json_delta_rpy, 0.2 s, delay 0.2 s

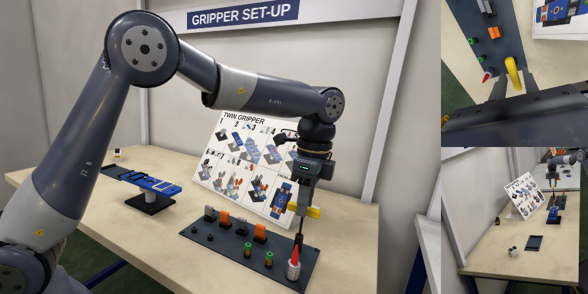R 472 -327 117, 0 0 -100, 100 0 0, 34. Base. Camera -42 -423 373, 82 51 -26, 54 -84 5

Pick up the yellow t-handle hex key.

{"arm": {"position": {"x": -0.2, "y": -0.4, "z": -3.2}}}
